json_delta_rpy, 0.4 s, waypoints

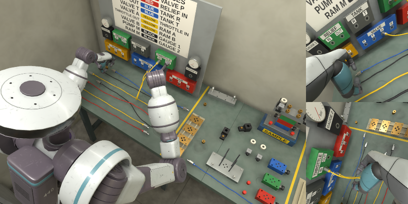R 700 49 1033, 39 81 -43, 16 -52 -84, 15, tips 21 33 153, 23 84 155, 9 54 92. L 718 400 898, 9 -1 -100, -100 1 -9, 16, tips 24 -33 133, 26 -84 135, 9 -54 93. Base. Camera -71 -464 2067, 50 32 -80, 56 -83 2

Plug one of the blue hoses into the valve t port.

{"right": {"position": {"x": -67.5, "y": 12.0, "z": -32.6}, "rotation": {"roll": 1.0, "pitch": 0.6, "yaw": 18.6}, "thumb": {"thumb_x": 0.2, "thumb_y": -0.1, "thumb_z": 0.0}, "index": {"index_x": 0.5, "index_y": -0.4, "index_z": -0.1}, "middle": {"middle_x": 0.0, "middle_y": 0.7, "middle_z": 1.3}}, "left": {"position": {"x": 57.1, "y": 24.2, "z": -52.0}, "rotation": {"roll": 0.4, "pitch": 2.8, "yaw": 0.1}, "thumb": {"thumb_x": 0.2, "thumb_y": 0.1, "thumb_z": 0.5}, "index": {"index_x": 0.0, "index_y": -0.2, "index_z": 0.1}, "middle": {"middle_x": 0.0, "middle_y": 0.0, "middle_z": 0.1}}, "base": {"forward": 0.1, "left": 0.0, "turn_left": 0.0}}
